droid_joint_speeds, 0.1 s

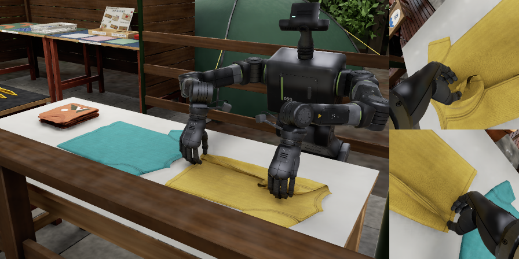R joints 100 27 -75 71 74 -91 42, 629 -149 26, -42 0 -91, 91 0 -42, 29, tips 15 25 124, 21 69 125, 4 69 125, -13 70 122, -27 71 109. L joints 103 22 -80 58 74 -83 35, 684 155 29, -34 0 -94, -94 0 34, 30, tips 15 -24 124, 21 -69 125, 4 -69 125, -13 -70 122, -28 -72 109. Torso joints 132. Base. Camera 1666 494 600, -78 -51 -36, -55 84 1

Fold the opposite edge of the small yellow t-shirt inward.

[-0.03, 0.08, 0.01, 0.18, -0.10, 0.12, 0.09, 0.69, 0.000, 0.000, 0.000, 0.000, 0.000, 0.000, 0.000, 0.000, 0.000, 0.000, 0.000, 0.000, 0.000, 0.000, 0.000, -0.02, 0.06, 0.00, 0.10, -0.07, 0.11, 0.05, 0.69, 0.000, 0.000, 0.000, 0.000, 0.000, 0.000, 0.000, 0.000, 0.000, 0.000, 0.000, 0.000, 0.000, 0.000, 0.000, 0.000, 0.000, 0.000, 0.00]
